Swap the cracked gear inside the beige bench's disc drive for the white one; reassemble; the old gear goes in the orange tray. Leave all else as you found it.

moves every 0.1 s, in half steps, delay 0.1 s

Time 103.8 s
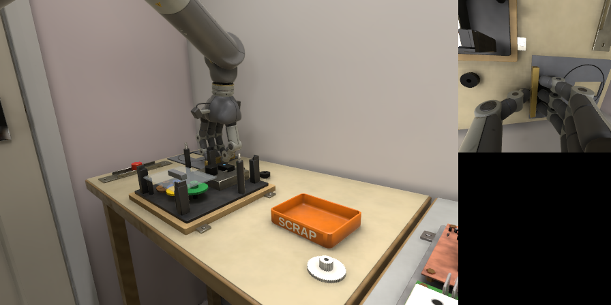C515 R491547436488598513434482573015t500479675i530518677m500518678r470517678e450440350

R500474500r500501500
R500472500
R500478500
hold
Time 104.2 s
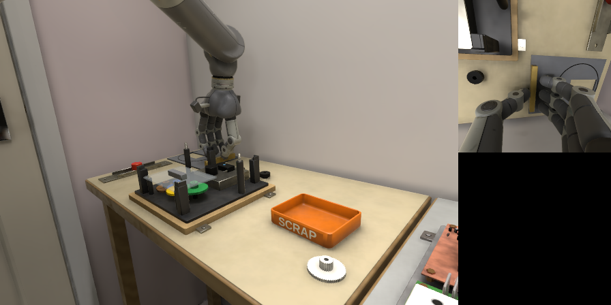C515 R491542436488598513434482573016t500479676i530518678m500519678r470519678e449439349

hold
hold
Rt500496501i500506502m500504501r500505502
Rt500479506i500524506m500521505r500521505
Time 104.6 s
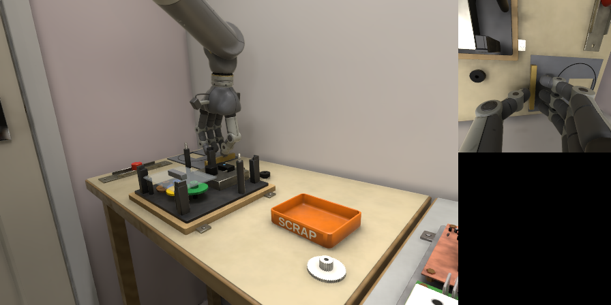C515 R491541436488598513434482573017t500479676i530519678m500519678r470520679e449439349

Rt500458507i500571500m500546506r500571499
Rt500440502i500584489m500557501r500583489
Rt500445496i500571481m500553495r500572481
Rt500464493i500538482
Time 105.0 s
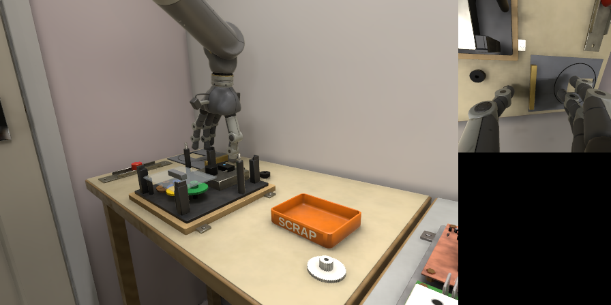C515 R491541436488598513434482573124t500427683i530600674m500575683r470599674e449439349

Rt500479493i500517489r500516490
Rt500491496i500514489r500515489
Ri500511491
R500492500t500506499m500492500
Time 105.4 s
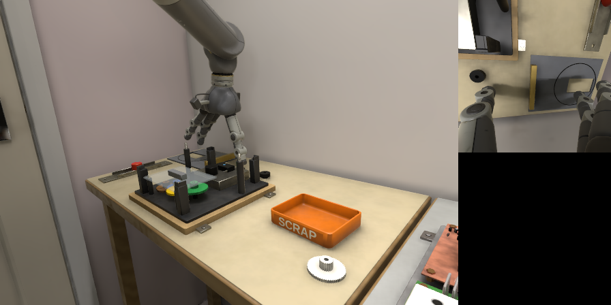C515 R491541436488598513434482573152t500409677i530621660m500590678r470622659e449439349

R499476497t500511499m500488499
R496456488498508499500m500489499e479476488
R492438469498522499500t500509499m500490499e465456474
R483432447497538497500t500508500m500488500
